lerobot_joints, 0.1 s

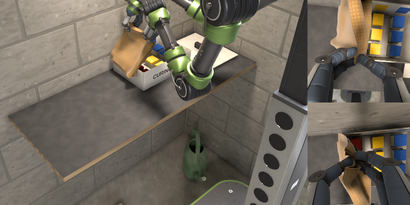R joints -20 41 71 33 -84 109, 710 60 232, 26 0 -97, 1 -100 0, 0, tips 0 -17 142, 12 1 141, -12 -4 144. L joints -13 14 114 34 -95 109, 578 58 235, 38 0 -93, 1 -100 0, 0, tips 0 5 140, 12 -11 145, -12 -10 144. Torso joints 694. Base. Camera -482 1003 1025, 58 -52 -63, -66 -75 1
{"right_j1.pos": -20.1, "right_j2.pos": 40.9, "right_j3.pos": 71.0, "right_j4.pos": 32.9, "right_j5.pos": -84.2, "right_j6.pos": 108.9, "right_grip.pos": 0, "right_thumb_x.pos": 0.0, "right_thumb_y.pos": -17.1, "right_thumb_z.pos": 142.2, "right_index_x.pos": 11.5, "right_index_y.pos": 1.5, "right_index_z.pos": 141.0, "right_middle_x.pos": -11.5, "right_middle_y.pos": -4.3, "right_middle_z.pos": 143.8, "left_j1.pos": -13.0, "left_j2.pos": 13.8, "left_j3.pos": 114.2, "left_j4.pos": 34.0, "left_j5.pos": -95.3, "left_j6.pos": 109.0, "left_grip.pos": 0, "left_thumb_x.pos": 0.0, "left_thumb_y.pos": 5.4, "left_thumb_z.pos": 139.9, "left_index_x.pos": 11.5, "left_index_y.pos": -10.7, "left_index_z.pos": 145.3, "left_middle_x.pos": -11.5, "left_middle_y.pos": -10.1, "left_middle_z.pos": 144.5, "t1.pos": 694.5, "forward.pos": 0.0, "left.pos": 0.0, "turn_left.pos": 0.0}

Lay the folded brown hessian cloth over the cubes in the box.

{"right_j1.pos": -18.3, "right_j2.pos": 38.3, "right_j3.pos": 69.9, "right_j4.pos": 35.1, "right_j5.pos": -81.9, "right_j6.pos": 105.2, "right_grip.pos": 0, "right_thumb_x.pos": 0.0, "right_thumb_y.pos": 5.8, "right_thumb_z.pos": 131.1, "right_index_x.pos": 11.5, "right_index_y.pos": -7.7, "right_index_z.pos": 136.0, "right_middle_x.pos": -11.5, "right_middle_y.pos": -23.4, "right_middle_z.pos": 131.8, "left_j1.pos": -18.2, "left_j2.pos": 11.0, "left_j3.pos": 113.8, "left_j4.pos": 28.2, "left_j5.pos": -87.7, "left_j6.pos": 107.7, "left_grip.pos": 0, "left_thumb_x.pos": 0.0, "left_thumb_y.pos": -13.1, "left_thumb_z.pos": 129.2, "left_index_x.pos": 11.5, "left_index_y.pos": 11.0, "left_index_z.pos": 134.4, "left_middle_x.pos": -11.5, "left_middle_y.pos": 6.9, "left_middle_z.pos": 136.2, "t1.pos": 694.4, "forward.pos": 0.0, "left.pos": 0.2, "turn_left.pos": 0.0}
